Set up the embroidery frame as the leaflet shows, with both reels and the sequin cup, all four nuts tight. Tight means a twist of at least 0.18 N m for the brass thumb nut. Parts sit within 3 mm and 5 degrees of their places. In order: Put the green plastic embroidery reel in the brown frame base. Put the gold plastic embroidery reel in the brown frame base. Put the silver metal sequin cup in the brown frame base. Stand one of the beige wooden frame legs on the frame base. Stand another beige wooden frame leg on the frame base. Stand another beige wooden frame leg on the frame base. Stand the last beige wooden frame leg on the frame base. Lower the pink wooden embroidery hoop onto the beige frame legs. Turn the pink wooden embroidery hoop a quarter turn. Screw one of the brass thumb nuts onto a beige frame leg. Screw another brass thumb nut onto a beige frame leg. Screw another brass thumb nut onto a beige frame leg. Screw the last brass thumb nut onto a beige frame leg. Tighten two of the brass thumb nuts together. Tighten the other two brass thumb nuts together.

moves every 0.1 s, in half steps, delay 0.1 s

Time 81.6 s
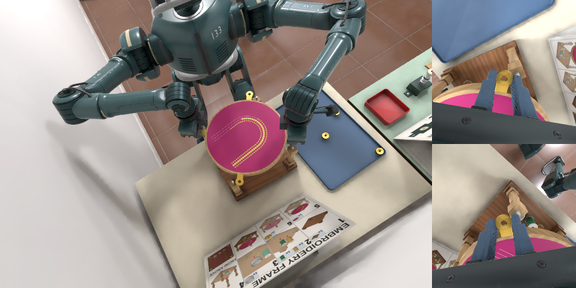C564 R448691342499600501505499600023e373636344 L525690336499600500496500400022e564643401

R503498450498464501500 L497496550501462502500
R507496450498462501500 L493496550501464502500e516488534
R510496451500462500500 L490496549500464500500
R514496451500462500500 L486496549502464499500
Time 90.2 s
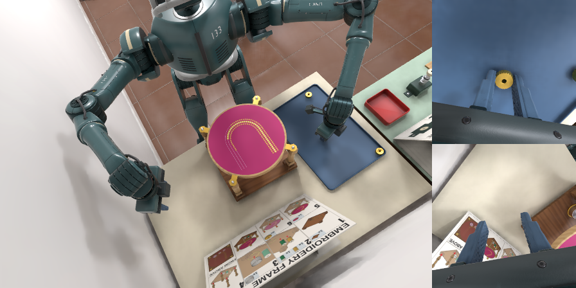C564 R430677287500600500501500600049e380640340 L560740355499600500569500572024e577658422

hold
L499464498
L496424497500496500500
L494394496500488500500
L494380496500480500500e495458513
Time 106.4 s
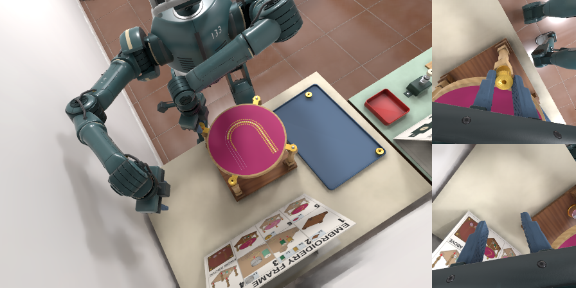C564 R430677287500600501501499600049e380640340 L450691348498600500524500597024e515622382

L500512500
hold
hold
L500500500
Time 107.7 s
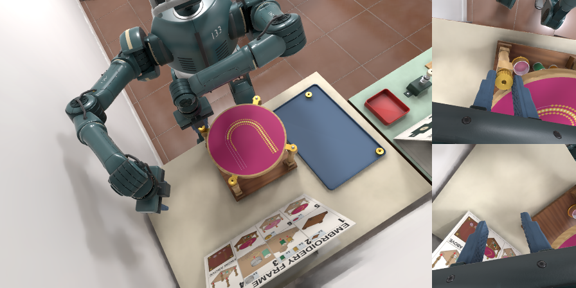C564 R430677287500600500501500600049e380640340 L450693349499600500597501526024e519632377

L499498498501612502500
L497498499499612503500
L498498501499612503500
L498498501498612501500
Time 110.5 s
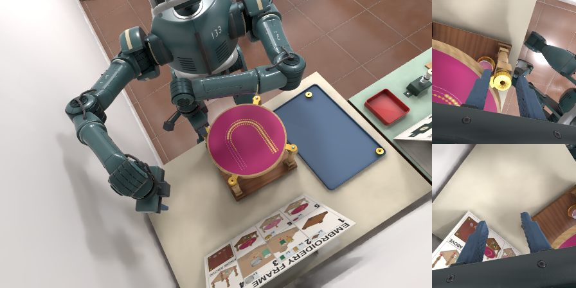C564 R430677287500600500501500600049e380640340 L450694348499600500446499584037e520655369

L508466503500496500500
L520440508500490500500e517446516
L555444527500466500500e552438530
L587464547500442500500e586458541
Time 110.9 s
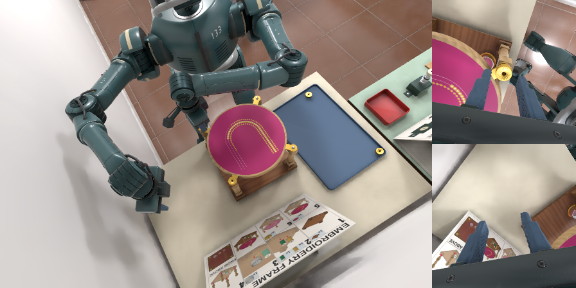C564 R430677287500600501501499600049e380640340 L453685350499600500441499581037e525646373

L597484549502424499500
L590496545503416501500
L586502545502412499500
L586502545502410499500
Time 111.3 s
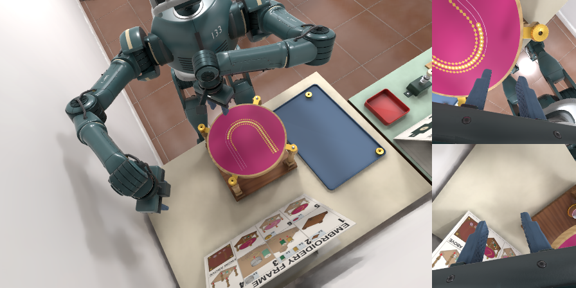C564 R430677287500600501501499600049e380640340 L473682360498600500407498536037e545643383

L584502546502412499500e577490568
L583502544502412499500e574490576
L585500544502412499500e569496580
L585500544502412499500e565502584
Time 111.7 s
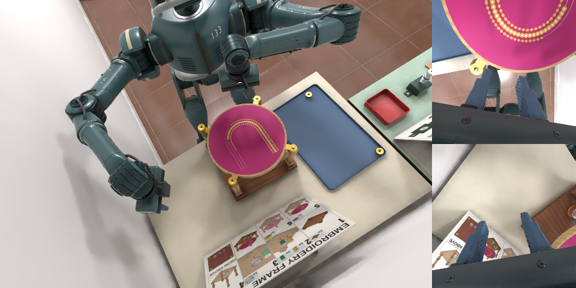C564 R430677287500600501501499600049e380640340 L491682370499600500404498470037e561642399

L583502544502412499500e558506590
L583502544502412499500e553514592
L583500544502414499500e547520595
L582500543501414497500e541522596
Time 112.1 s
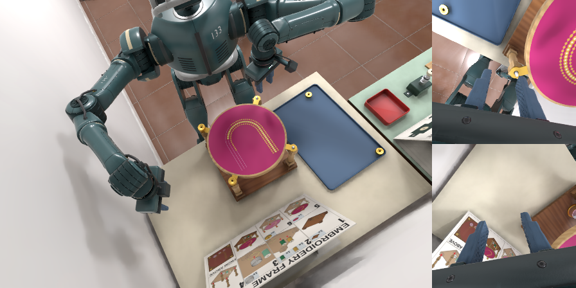C564 R430677287500600501501499600049e380640340 L509682380498600500443499418037e574645420

L583500544501412497500e533528597
L583500544501412497500e526534596
L582502543499414498500e519538595
L582506541499414498500
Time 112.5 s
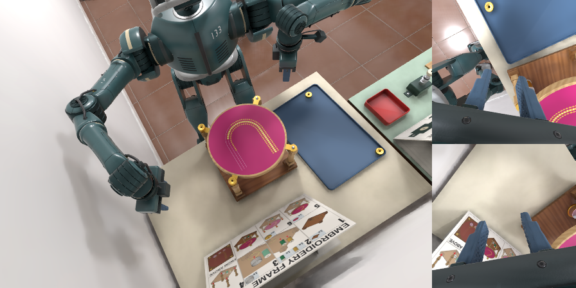C564 R430677287500600501501499600049e380640340 L527682390499600500505500400037e579652441

L579520540500414500500
L573540536502412499500
L556562529501412497500
L538578519501414497500
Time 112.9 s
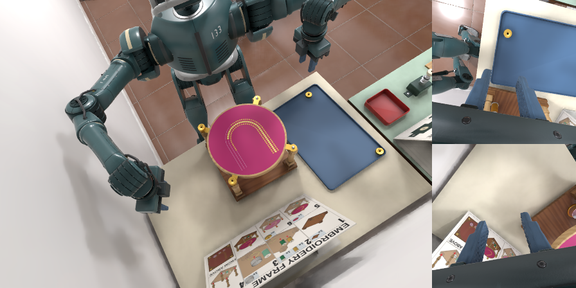C564 R430677287500600500501500600049e380640340 L544689398499600500566501425037e580663459

L521586512499414498500
L512590506499414498500
L508594503500414500500
L506596504498416501500
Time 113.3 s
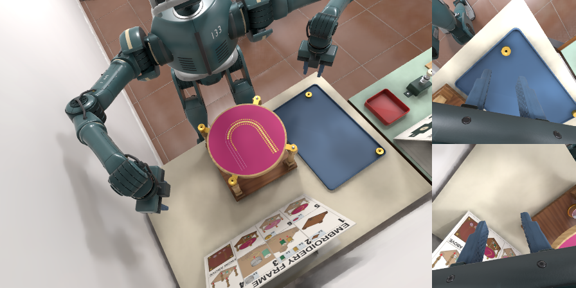C564 R430677287500600501501499600049e380640340 L548708401500600501598500480037e577668468

L504594505497430499500
L504590503499450498500
L503574501500472500500
L503556501498488501500e498506501
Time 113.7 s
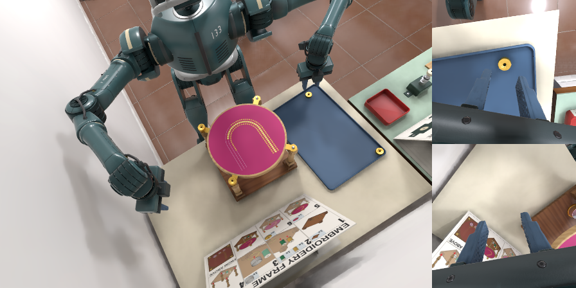C564 R430677287500600500501500600049e380640340 L550729402500600501597499526037e577669470

L501530502e497506504
L500510500e498502501
Le498502501
hold
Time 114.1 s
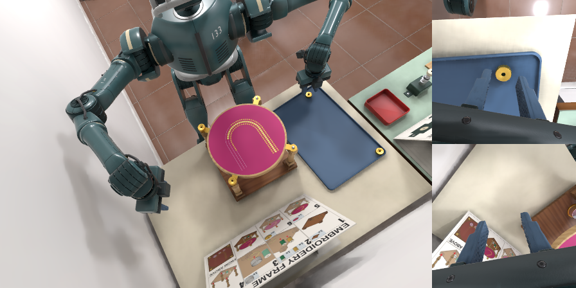C564 R430677287500600500501500600049e380640340 L550734402500600500596500529037e577670470

hold
L500518500
L501534497
L502532499
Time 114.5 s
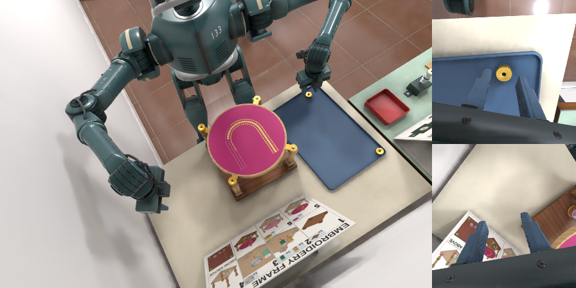C564 R430677287500600500501500600049e380640340 L550737402500600500596500529037e577670470

L502518499
L498508501
hold
L500500500
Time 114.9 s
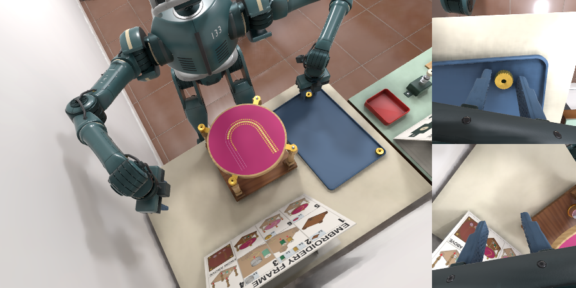C564 R430677287500600500501500600049e380640340 L550741402500600500596500529037e577670469

L502500499500500500463
hold
hold
hold
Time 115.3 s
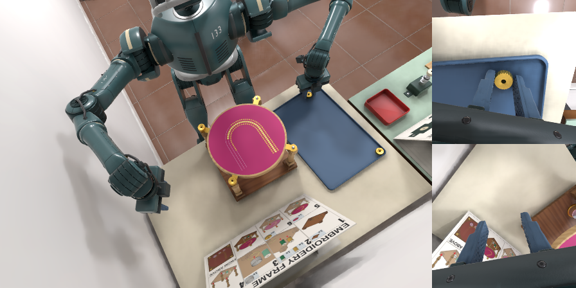C564 R430677287500600500501500600049e380640340 L550741401500600500596500529025e577670469

hold
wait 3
L499466498500498500500
L496432491500494500500
L489416468502474499500
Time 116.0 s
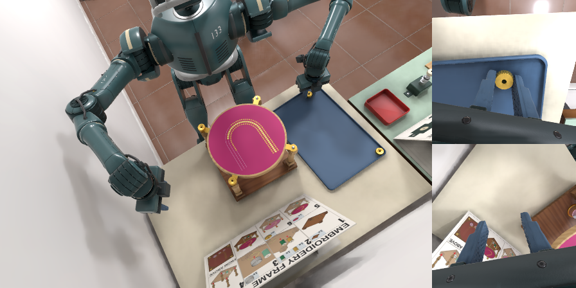C564 R430677287500600501501499600049e380640340 L550736401500600500595500530024e577670469

L480412441502452499500
L472418418500436500500
L467426407500428500500
L465432399500424500500e503448377
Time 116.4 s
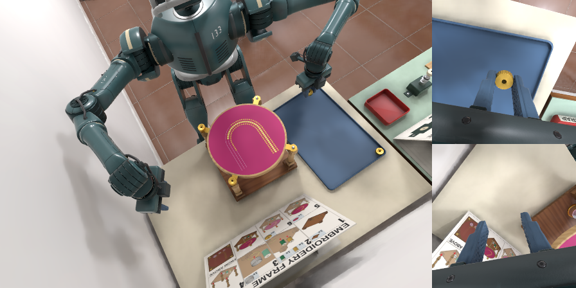C564 R430677287500600500501500600049e380640340 L545718387500600500578500563024e581664449

L464434397500422500500
L465434399499422498500
L466434401497424499500
L465434399497422499500
